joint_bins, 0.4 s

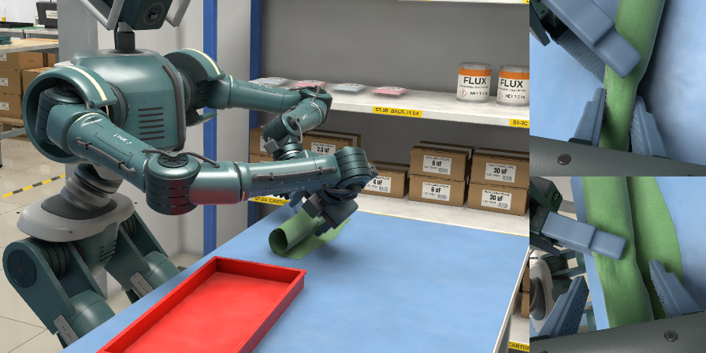R joints 76 21 -76 66 125 -94 -30, 455 -16 49, -56 53 -64, 75 -1 -66, 64. L joints 77 42 -90 128 39 -56 -6, 446 19 40, 56 -51 -66, -75 3 -66, 25. Torso joints 263. Base. Camera 944 -1285 490, -40 88 -26, 91 42 2

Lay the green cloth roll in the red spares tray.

131 164 131 192 93 161 129 149 138 123 131 105 212 129 102 36 128 128 128 128
